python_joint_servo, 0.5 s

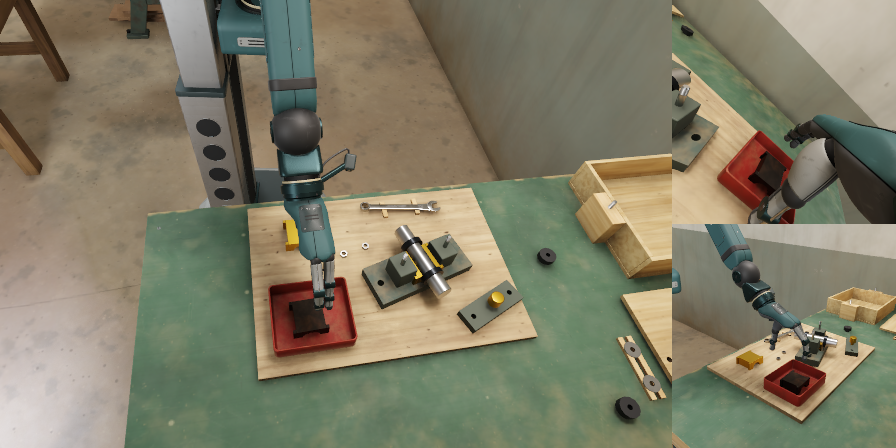R joints 81 43 99 -9 0, 178 -643 104, 3 -17 -99, 15 -97 17, 96, tips 15 -12 123, 21 106 124, 4 104 125. Torso joints 694. Base. Camera 155 -972 725, 7 57 -82, 100 -3 7
arm.servo_j([1.413, 0.758, 1.729, -0.163, 0.001])
arm.gripper.move(0.096)
arm.move_thumb(0.015, -0.012, 0.123)
arm.move_index(0.021, 0.106, 0.124)
arm.move_middle(0.004, 0.104, 0.125)
torso.move(0.694)
base.move(0.000, 0.000, 0.000)

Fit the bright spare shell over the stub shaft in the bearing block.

arm.servo_j([1.421, 0.656, 2.007, -0.433, 0.000])
arm.gripper.move(0.073)
arm.move_thumb(0.015, 0.004, 0.124)
arm.move_index(0.021, 0.090, 0.126)
arm.move_middle(0.004, 0.091, 0.125)
